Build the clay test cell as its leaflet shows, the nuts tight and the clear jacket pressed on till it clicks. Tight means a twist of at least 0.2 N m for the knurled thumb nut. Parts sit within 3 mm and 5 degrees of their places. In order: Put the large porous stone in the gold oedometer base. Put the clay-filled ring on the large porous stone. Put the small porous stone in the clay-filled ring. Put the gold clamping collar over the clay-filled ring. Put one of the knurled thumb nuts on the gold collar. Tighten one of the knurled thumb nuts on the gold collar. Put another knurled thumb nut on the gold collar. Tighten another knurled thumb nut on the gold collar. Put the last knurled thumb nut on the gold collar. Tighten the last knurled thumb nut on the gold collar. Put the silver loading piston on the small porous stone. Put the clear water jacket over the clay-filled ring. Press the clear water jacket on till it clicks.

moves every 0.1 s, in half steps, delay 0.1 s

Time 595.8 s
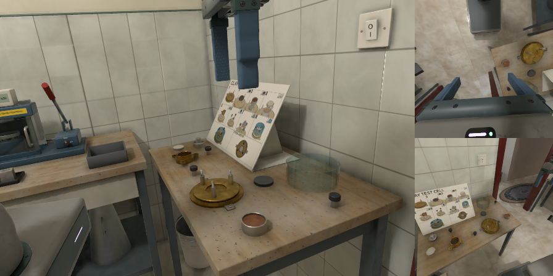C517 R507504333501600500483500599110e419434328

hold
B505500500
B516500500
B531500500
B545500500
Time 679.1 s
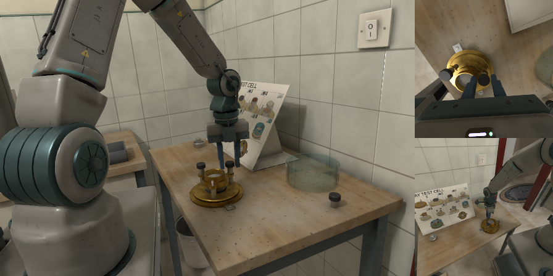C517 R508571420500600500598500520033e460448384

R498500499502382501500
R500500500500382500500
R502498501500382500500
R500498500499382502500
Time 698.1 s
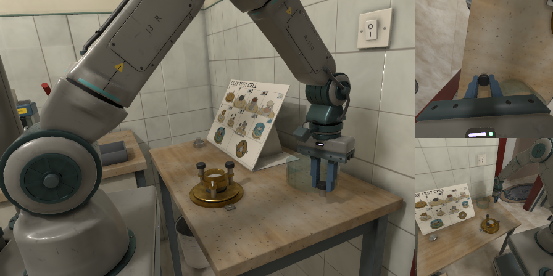C517 R561576389500600500434500575024e502457360

R429480515502392501500
R428480517500392500500
R428482517500390500500
R428480517499390502500
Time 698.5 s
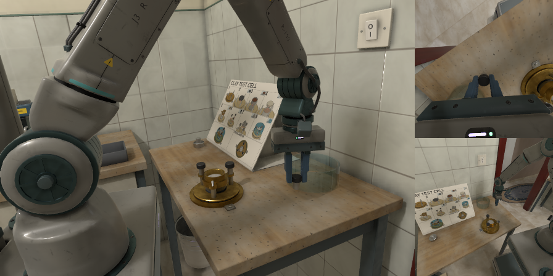C517 R545571393500600500400500497024e496450354

R429480515500392503500
R429480515502392501500
R426482515502390501500
R426482515502390501500
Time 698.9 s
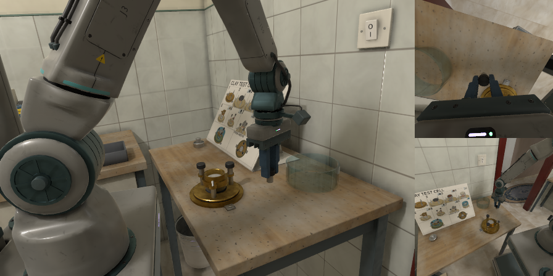C517 R529567396500600500432500426024e490446349

R428482517499392502500
R429480515500392500500
R428480517502390501500e472486488
R429482515500392503500
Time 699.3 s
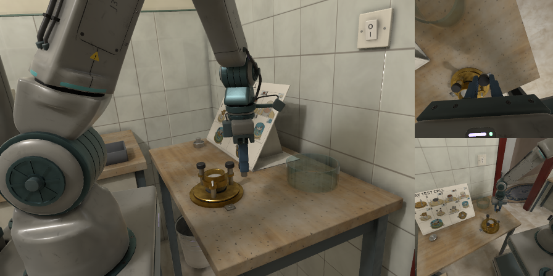C517 R514563400501600500506500400024e485442345

R429486515500394503500
R438494514502404501500
R451504510502424501500
R468518505499450502500
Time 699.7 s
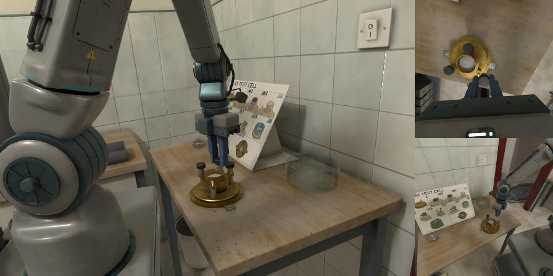C517 R499561403500600500573500431024e481440343

R485534503500478500500
R496534502500494500500
R500520500
hold
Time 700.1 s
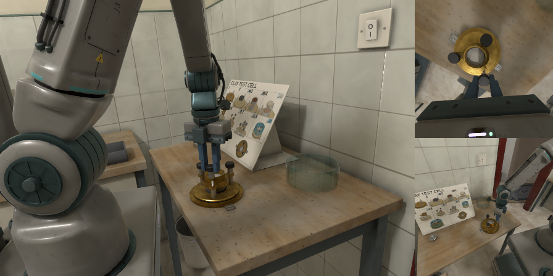C517 R495566403500600500586500450024e485443345

hold
hold
R500504500
R500510500
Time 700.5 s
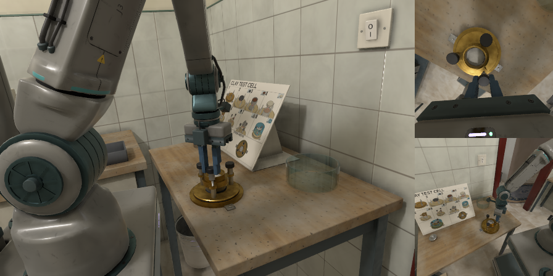C517 R495567403500600500586500450024e486443345

R500514500
R500516500
R500514500
R500512500500508500500
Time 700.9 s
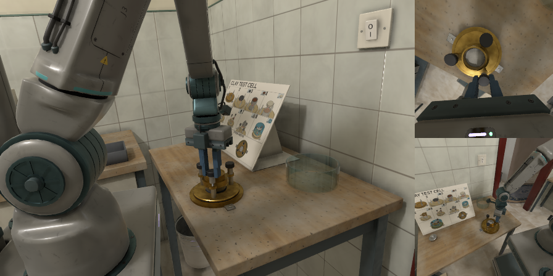C517 R495569403500600500586500450024e488444347

R500508500500548500500
R500506500500592500500
R500506500500616500500
R500506500498620499500
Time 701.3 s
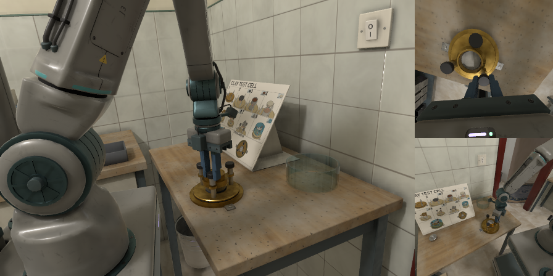C517 R495571403500600500565500424024e486443349

R501506498498622499500
R501506498498622499500
R501506498498622499500
R501506498498622499500
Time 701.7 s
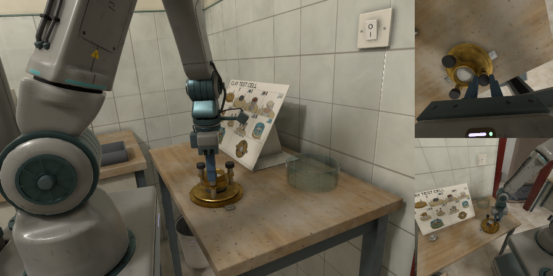C517 R495571403500600500485500401024e479441354

R501506498498622499500
R501506498498622499500
R500506497498622499500
R500506497497622500500
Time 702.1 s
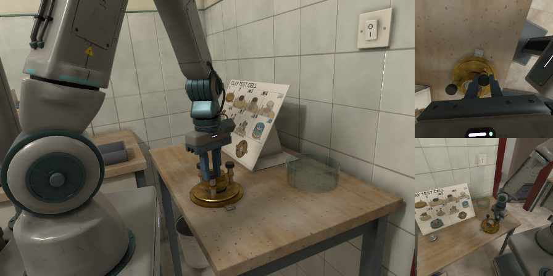C517 R495571403500600501415501448024e474440357

R500506497497620500500
R500506497497620500500
R500504497498622499500
R500504497498622499500
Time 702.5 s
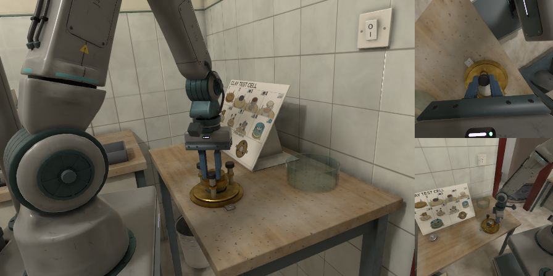C517 R495571403500600501405500531024e469440361

R500504497498622499500
R500504497498622499500
R500504497499622502500
R500504497500622500500
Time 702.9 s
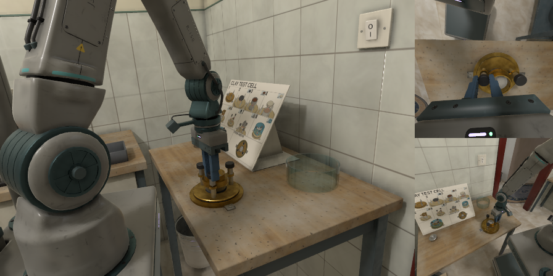C517 R495571404500600501463500593024e465439364

R500504497498622499500
R500504497497622500500
R501504498498622499500
R501504498498622499500
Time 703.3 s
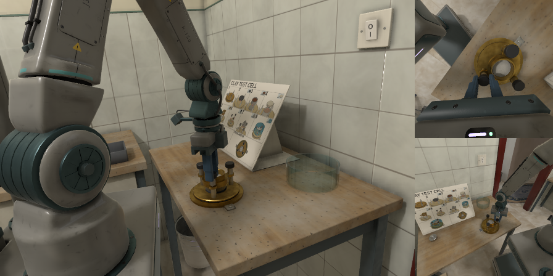C517 R495571404500600501547499588024e461440367

R501504498498622499500
R501504498498622499500
R501504498500622500500e473508527
R501502498500622500500
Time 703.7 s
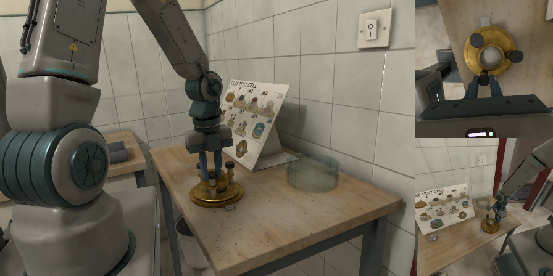C517 R495571404500600500598500520024e457440370

R501502498498620499500
R501502498498612499500
R501502498498574499500
hold
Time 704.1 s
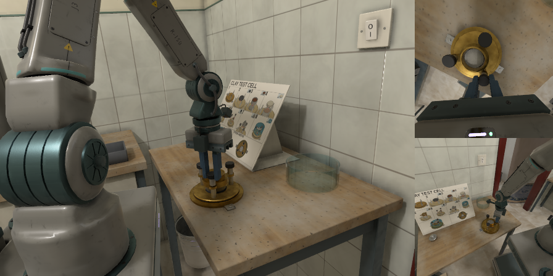C517 R495571404500600501580500440024e451442375

hold
hold
R501502498500502500510
R501502498500502500509
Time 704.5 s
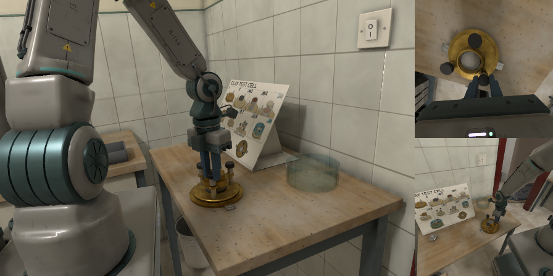C517 R495571404500600501572500430024e450442376

R501502498498500499500
hold
R500500500500474500500
R500500500499428502500
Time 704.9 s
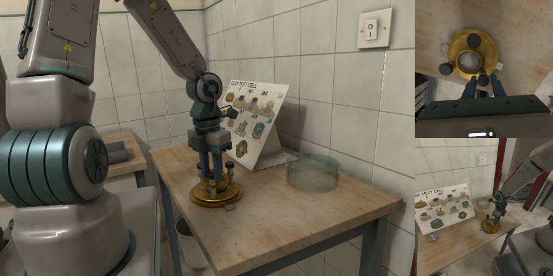C517 R495571403500600500571500430033e450442376

R500500500499394502500
R500500500502382501500
R500500500502382501500
R501500498500382500500
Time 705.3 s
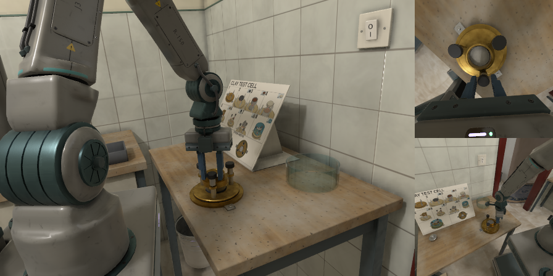C517 R495571403500600500599500488033e454441373

R500498500500380500500
R498498499500380503500
R498500499500382503500
R500500500502382501500
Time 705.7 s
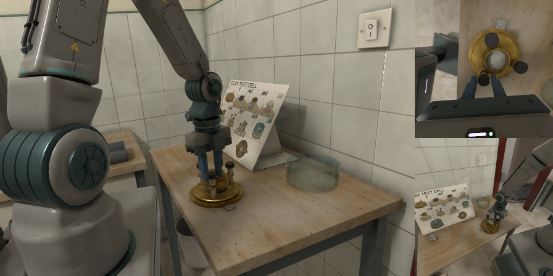C517 R495571403500600500573500568033e459440369

R500500500500382500500
R500500500500382500500
R500500500500382500500
R500500500500382503500
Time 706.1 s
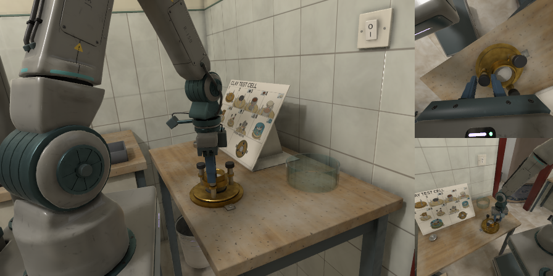C517 R495571403500600500507500600033e463440365

R500500500500380503500
R500500500502380501500
R500500500500382500500
R500500500500382500500
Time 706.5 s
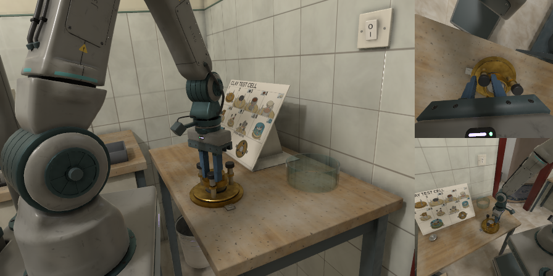C517 R495571403500600500421500562033e468440362

R500500500500382500500
R500500500502382501500
R498500499502382501500
R500500500500380500500
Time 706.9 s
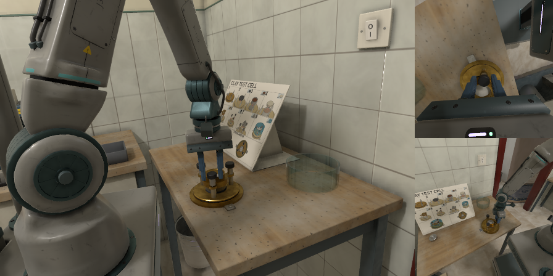C517 R495571403500600500402500481033e472440359

R500500500500380500500
R500500500500382500500e518504487
R501500498502382501500
R498500499502382501500
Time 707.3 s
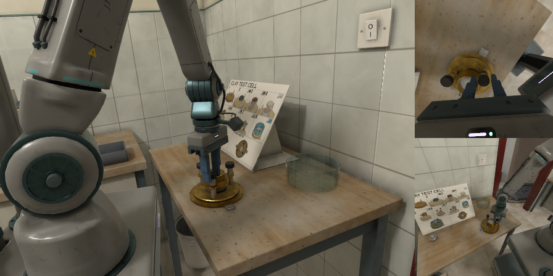C517 R495571403500600500451500413033e477441356

R500500500500382500500
R500500500500382500500
R500500500500382500500
R500500500502382501500
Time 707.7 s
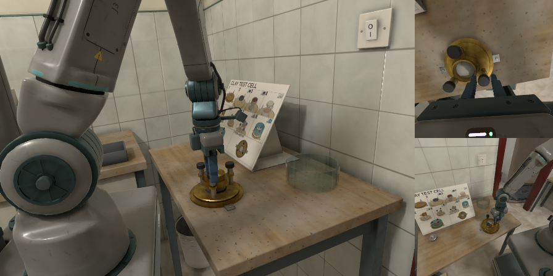C517 R495571403500600500535500406033e482442352

R500500500502406501500
R500500500500452500500
hold
hold
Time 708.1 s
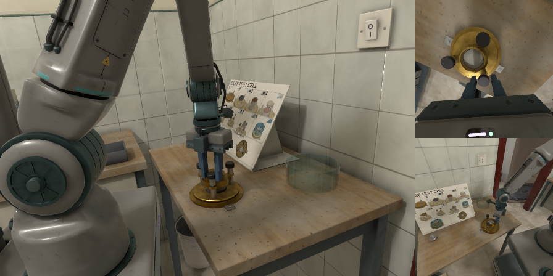C517 R495571403500600500584500445033e488445348

hold
R500500500500500500485
hold
hold
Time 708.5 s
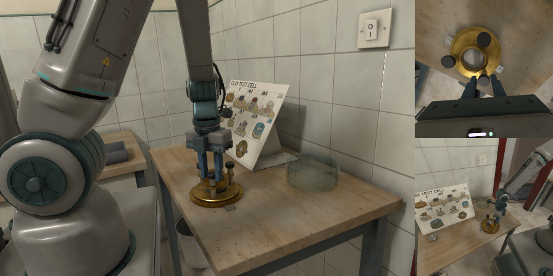C517 R495571403501600500584500446024e488445348

hold
R500500500500526500492
R500500500500572500500
R500500500500606500500
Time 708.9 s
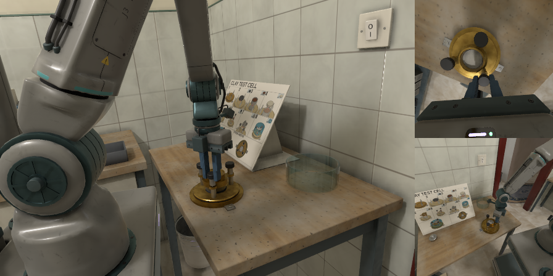C517 R495571403500600500576500435024e488444348

R500500500500618500500
R500500500500620500500
R501500498498620499500
R501500498498618499500
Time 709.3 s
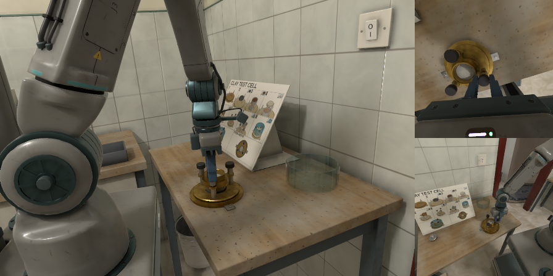C517 R495571403500600500501500400024e481442352

R501500498498618499500
R501500498498618499500
R501500498498618499500
R501500498498620499500
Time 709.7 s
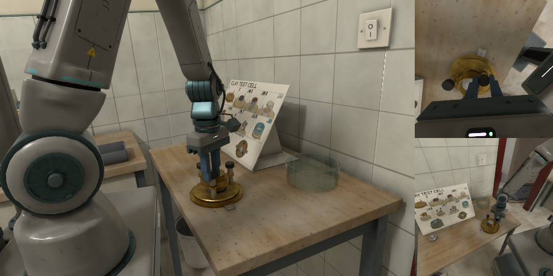C517 R495571404500600501425501434024e476441356

R500500497498620499500
R500500497497618500500
R500500497497618500500
R500500497498618499500
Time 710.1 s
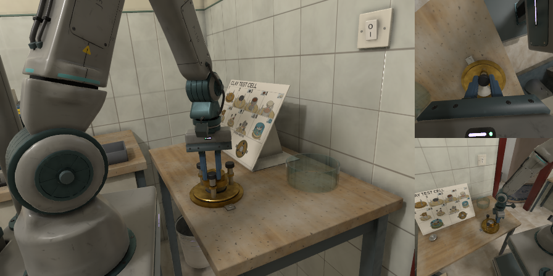C517 R495571404500600500401500514024e471440360

R500500497498620499500
R500500497498620499500
R500500497498618499500
R500498497498618499500
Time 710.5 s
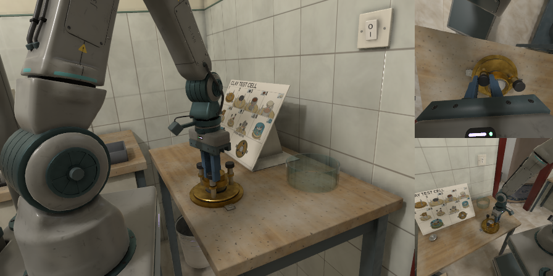C517 R495571404500600501447500585024e467440363

R500498497498618499500
R500498497498618499500e475502521
R500498497498618499500
R500498497498620499500
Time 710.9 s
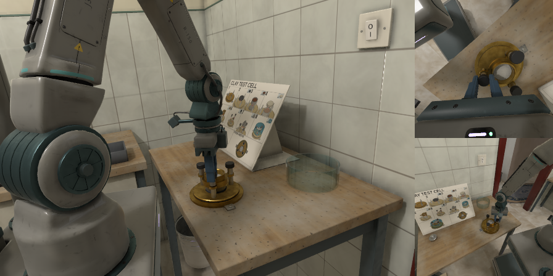C517 R495571403500600501529499596024e463440366

R501498498497620500500
R501498498497618500500
R501498498498618499500
R501498498498618499500
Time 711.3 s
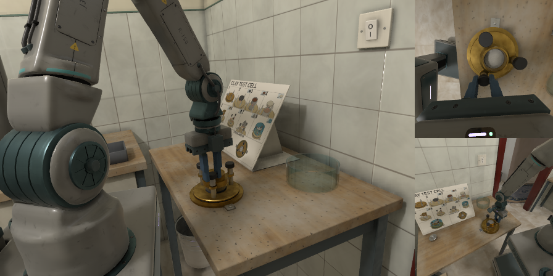C517 R495571403500600500592500540024e458440370

R501498498498620499500
R501498498498620499500
R501498498498618499500
R501498498498592499500
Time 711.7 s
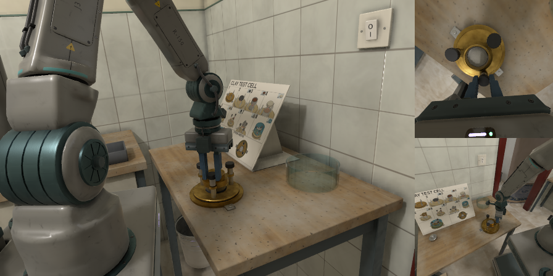C517 R495571403500600500594500465024e453441374

R501498498498548499500
hold
hold
R501498498498498499510
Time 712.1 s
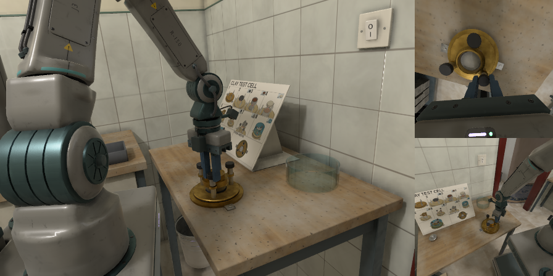C517 R495571403500600500571501429024e451442376

R501498498498498499509
hold
hold
R500500500500492500500
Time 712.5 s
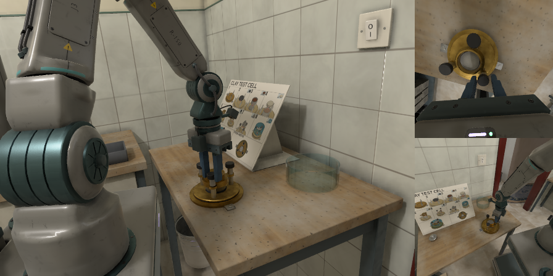C517 R495571403500600500571500430033e450442376

R500500500500452500500
R500500500500408500500
R501500498502386501500
R501500498502382501500
